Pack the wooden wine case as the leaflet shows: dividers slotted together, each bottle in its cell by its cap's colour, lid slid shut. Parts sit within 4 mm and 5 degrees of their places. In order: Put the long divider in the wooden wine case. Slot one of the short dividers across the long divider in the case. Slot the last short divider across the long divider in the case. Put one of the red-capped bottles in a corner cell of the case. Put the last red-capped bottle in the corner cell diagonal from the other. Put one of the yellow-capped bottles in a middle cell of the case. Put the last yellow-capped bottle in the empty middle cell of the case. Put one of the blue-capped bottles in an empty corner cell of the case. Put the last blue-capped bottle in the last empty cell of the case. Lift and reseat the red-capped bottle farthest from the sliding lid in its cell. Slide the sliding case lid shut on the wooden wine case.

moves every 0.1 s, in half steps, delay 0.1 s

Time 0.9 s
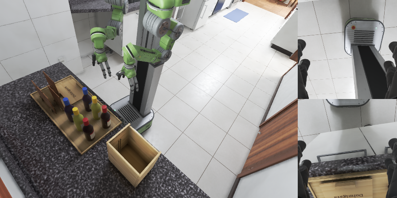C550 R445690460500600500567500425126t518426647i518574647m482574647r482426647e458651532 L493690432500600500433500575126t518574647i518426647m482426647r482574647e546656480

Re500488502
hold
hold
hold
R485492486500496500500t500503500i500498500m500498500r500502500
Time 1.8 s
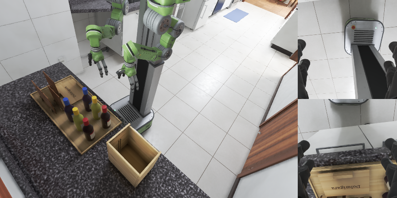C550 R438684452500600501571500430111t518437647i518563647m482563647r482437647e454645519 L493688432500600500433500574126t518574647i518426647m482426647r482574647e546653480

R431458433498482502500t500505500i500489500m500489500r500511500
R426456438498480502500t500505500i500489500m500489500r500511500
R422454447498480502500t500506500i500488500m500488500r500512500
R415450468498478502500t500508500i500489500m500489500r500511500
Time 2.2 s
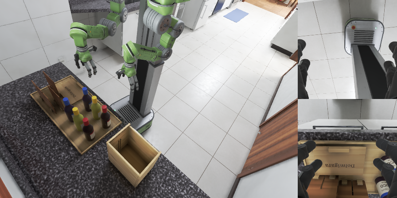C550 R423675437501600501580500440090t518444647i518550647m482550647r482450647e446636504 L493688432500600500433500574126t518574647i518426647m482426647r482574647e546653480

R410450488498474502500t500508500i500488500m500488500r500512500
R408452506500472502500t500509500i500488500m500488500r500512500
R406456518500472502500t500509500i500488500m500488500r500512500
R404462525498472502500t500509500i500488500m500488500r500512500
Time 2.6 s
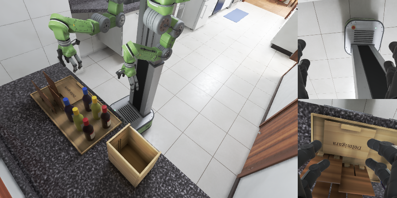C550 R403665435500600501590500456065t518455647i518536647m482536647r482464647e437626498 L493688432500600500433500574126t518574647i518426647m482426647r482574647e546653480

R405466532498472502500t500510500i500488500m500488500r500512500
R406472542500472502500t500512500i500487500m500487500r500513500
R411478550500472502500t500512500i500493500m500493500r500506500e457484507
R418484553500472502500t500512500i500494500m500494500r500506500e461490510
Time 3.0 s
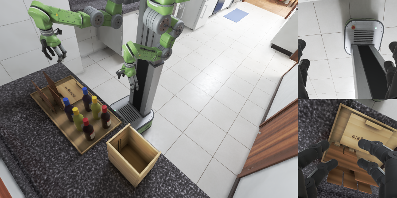C550 R385659441501600500596499473041t518466647i518523647m482523647r482477647e430620498 L493688432500600500433500574126t518574647i518426647m482426647r482574647e546653480

R428486554500474502500t500512500i500496500m500496500e464492512
R447490543502480502500t500503499i500493498m500493498r500508498e474496508
R467494529502488500500t500509496i500483493m500483493r500518493
R485496513500494500500t500502500i500499500m500499500r500501500
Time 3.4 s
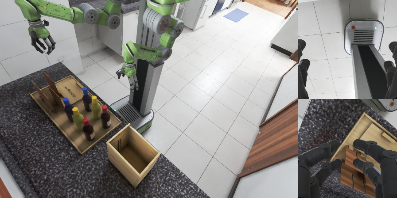C550 R369657451500600500600500492020t518480647i518516647m482516647r482484647e423618501 L492688432500600500433500574126t518574647i518426647m482426647r482574647e546653481

R497498503t500506499i500495499m500495499r500505499
Rt500497502i500509503m500509503r500491503
Rt500500501
hold
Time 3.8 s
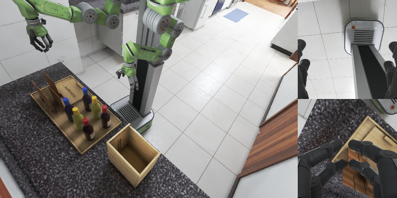C550 R367656453501600500600499494010t518484645i518510645m482510645r482490645e421618501 L492688432500600500433500574126t518574647i518426647m482426647r482574647e546653480

R502498502
hold
R503496505
hold
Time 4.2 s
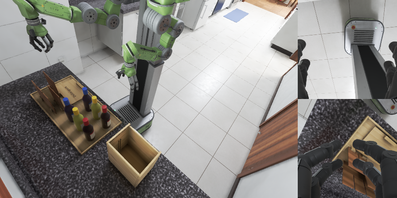C550 R367656453500600500600500494017t518484646i518516646m482517646r482484646e421618501 L492688432500600500433500574126t518574647i518426647m482426647r482574647e546653480

hold
hold
B500501501
B501506507
B502516518
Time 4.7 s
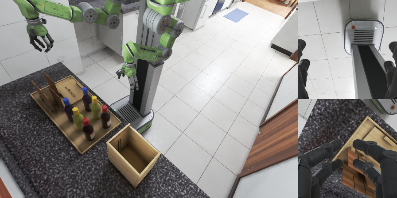C550 R367656453500600500600500495017t518484646i518516646m482517646r482484646e422618500 L493688432500600500433500574126t518574647i518426647m482426647r482574647e547653480

B503528532
B503538544
B503547554
R512496492502500502500 B503554562
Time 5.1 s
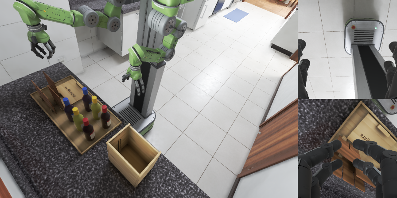C550 R381656429501600500600499505017t518484646i518516646m482517646r482484646e434618478 L508688421500600500426501567126t518574647i518426647m482426647r482574647e559653474

B504558567
B504559569
B503557567
B503554563
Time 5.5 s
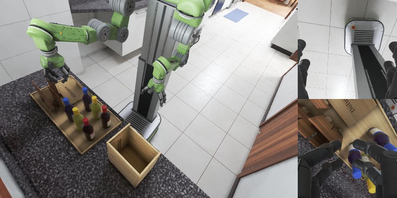C550 R417656385500600501597500525017t518484646i518516646m482517646r482484646e458618445 L543688403500600500414500551126t518574647i518426647m482426647r482574647e582653466

B503549556
B503541548
B502531537
B502520524
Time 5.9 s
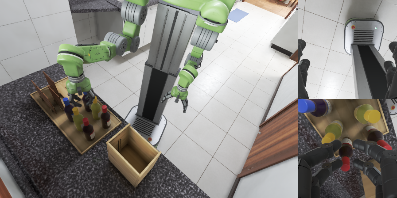C550 R449656360499600501592500539017t518484646i518516646m482517646r482484646e476618428 L570688396500600500407499538126t518574647i518426647m482426647r482574647e597653464

B501509510
hold
hold
hold
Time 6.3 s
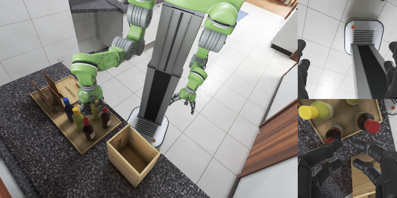C550 R458656354500600500591500542017t518484646i518517646m482517646r482484646e482618423 L578688395500600500406500534126t518574647i518426647m482426647r482574647e602653463

hold
hold
R509498498
hold
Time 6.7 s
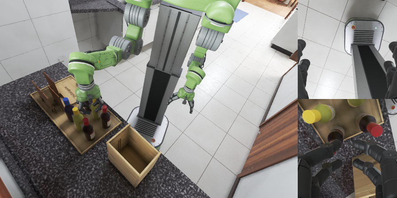C550 R457656354500600500591500542017t518484646i518517646m482517646r482484646e482618423 L577688396500600500406500534126t518574647i518426647m482426647r482574647e601653463

hold
hold
R477500519500496500500 L492500488500492500500t500498500i500502500m500502500r500498500
R456502533500492500500e484508517 L488500471500482500500t500492500i500508500m500508500r500492500
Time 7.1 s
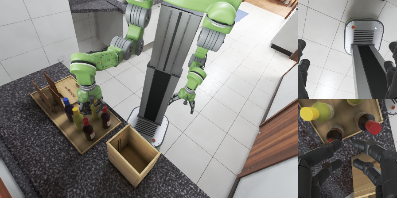C550 R458656354500600500591500542017t518484646i518517646m482517646r482484646e482618423 L578688395500600500406500534126t518574647i518426647m482426647r482574647e602653463

R434504547500488500500e476510525 L482500453500474500500t500488500i500512500m500512500r500488500
R419506558500486500500e471510528 L478500442500468500500t500489500i500511500m500511500r500489500
R408506561500486500500e467508527 L477500437498464500500t500492500i500511500m500511500r500489500
R404510562500484500500 L475500437498462500500t500495500i500511500m500511500r500489500
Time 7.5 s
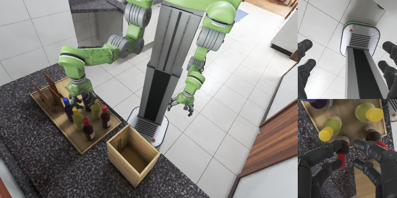C550 R442657364500600500586500551017t518484646i518517646m482517646r482484646e476620429 L574688384500600501401500513105t518561647i518439647m482439647r482561647e597653450

R403512558500484500500 L476496435498462500500t500495500i500511500m500511500r500489500
R403514556502484500500 L478494434498462502500t500494500i500511500m500511500r500489500
R402516552502484502500 L480492434498464502500t500493500i500511500m500511500r500489500
R401518547500486502500 L480492436498464500500t500492500i500511500m500511500r500489500
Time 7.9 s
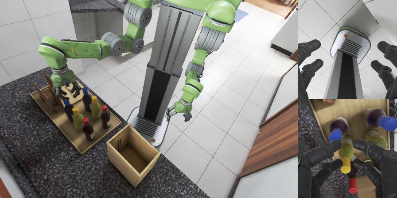C550 R423660375501600500580499560017t518484646i518517646m482517646r482484646e469620432 L569688371500600501401500488087t518554647i518451647m482451647r482549647e593653439

R400520545500486502500 L480490436498462500500t500492500i500510500m500510500r500490500
R400520545500486502500 L482488436498462502500t500491500i500505500m500505500r500495500
R402522545500488502500 L484484435498462502500t500491500i500504500m500504500r500496500
R402522543500488502500 L484482437498464500500t500491500
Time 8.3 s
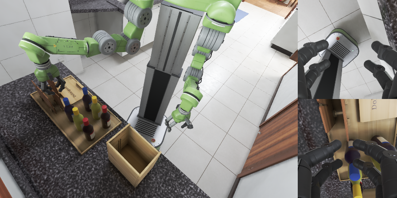C550 R401664385501600500573499568017t518484646i518517646m482517646r482484646e458620433 L564686357500600501408500461065t518544647i518463647m482463647r482537647e588652425

R406522542500488502500 L484480437498464500500t500496499i500511498m500511498r500489498
R414520538500490502500e442502503 L484480437498464502500t500499500i500501500m500501500r500499500
R436518529500494502500e454508502 L487478440498464502500t500499500
R459514517500496502500 L490478444498468500500
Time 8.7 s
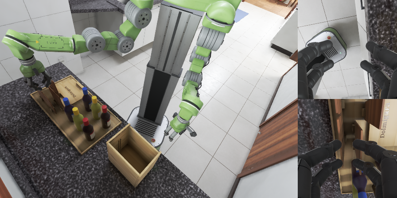C550 R380670393501600500567499574017t518484646i518517646m482517646r482484646e444619434 L560683343500600500422500437052t518537646i518469646m482469646r482531646e583648411

R484506509 L495480458498476500500i500498500m500498500r500502500
R499500504 L498488473500484502500t500499500
L503494488500492502500
R506496501500500502500
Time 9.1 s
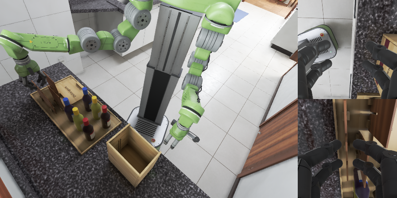C550 R374672396501600500566499575017t518484646i518517646m482517646r482484646e440620435 L558679333500600501435501424054t518536647i518465647m482465647r482535647e581644402

L502498502
hold
hold
R502498500
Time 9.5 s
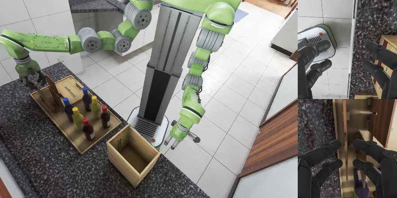C550 R375672396500600500566500575017t518484646i518517646m482517646r482484646e441620435 L558679333500600500436500423054t518535647i518465647m482465647r482535647e581644401

L506500501
L507500504
hold
hold
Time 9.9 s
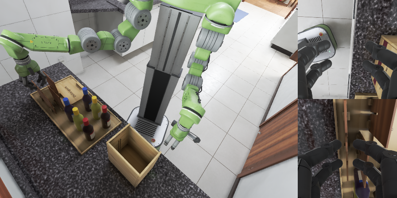C550 R374672395500600500566500575017t518484646i518517646m482517646r482484646e441620435 L558679333500600500436500423054t518535647i518465647m482465647r482535647e581644401

hold
hold
R505510497
R506524493
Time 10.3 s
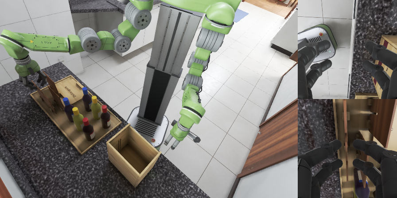C550 R375673395500600500566500575017t518484646i518517646m482517646r482484646e441621434 L558679333500600500436500423054t518535647i518465647m482465647r482535647e581644401

R507532495
R505532497
R504528499
R504520501
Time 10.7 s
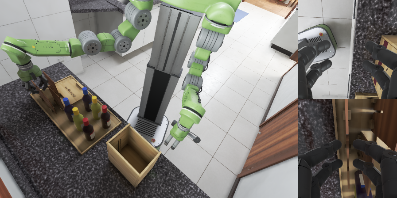C550 R375679394500600500566500575017t518484646i518517646m482517646r482484646e441624434 L558679333500600500436500423054t518535647i518465647m482465647r482535647e581644401

R503510503
R503502503
hold
hold
hold
